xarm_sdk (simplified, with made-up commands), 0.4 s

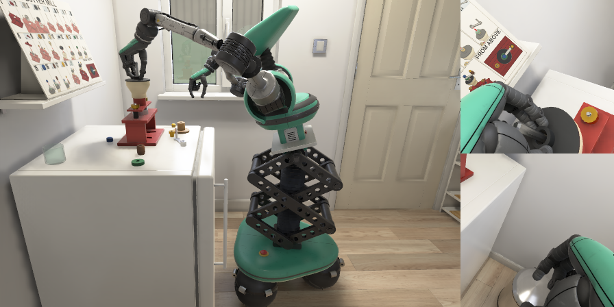R 459 -104 961, -2 15 -99, 98 20 1, 17, tips 15 24 124, 15 70 125, 7 43 74, -10 41 66, -21 39 60. L 581 280 1092, 1 -4 -100, -95 30 -2, 19, tips 15 -28 124, 24 -63 125, 5 -62 125, -10 -43 56, -22 -42 51. Base. Camera 56 1368 1219, 15 -93 -35, -99 -16 2
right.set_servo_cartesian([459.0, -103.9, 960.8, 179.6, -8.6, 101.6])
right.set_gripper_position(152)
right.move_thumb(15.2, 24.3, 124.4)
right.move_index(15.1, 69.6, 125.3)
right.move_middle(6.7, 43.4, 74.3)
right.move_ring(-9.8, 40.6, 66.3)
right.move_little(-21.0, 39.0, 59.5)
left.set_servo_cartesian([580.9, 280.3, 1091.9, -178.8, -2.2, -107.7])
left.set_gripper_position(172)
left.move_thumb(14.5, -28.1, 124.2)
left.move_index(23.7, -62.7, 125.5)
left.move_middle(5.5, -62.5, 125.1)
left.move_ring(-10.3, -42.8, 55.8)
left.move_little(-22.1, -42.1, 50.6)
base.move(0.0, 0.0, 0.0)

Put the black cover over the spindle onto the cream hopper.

right.set_servo_cartesian([459.1, -103.8, 960.5, 179.6, -8.6, 101.6])
right.set_gripper_position(149)
right.move_thumb(15.4, 24.5, 124.4)
right.move_index(14.6, 69.8, 125.4)
right.move_middle(6.6, 43.5, 74.5)
right.move_ring(-9.8, 40.7, 66.3)
right.move_little(-20.8, 38.9, 59.5)
left.set_servo_cartesian([580.9, 280.3, 1090.4, -178.8, -2.2, -108.2])
left.set_gripper_position(228)
left.move_thumb(14.6, -25.2, 124.3)
left.move_index(23.3, -65.5, 125.6)
left.move_middle(5.6, -65.3, 125.2)
left.move_ring(-10.4, -43.1, 55.8)
left.move_little(-21.6, -41.7, 50.7)
base.move(-0.1, 0.1, 0.0)
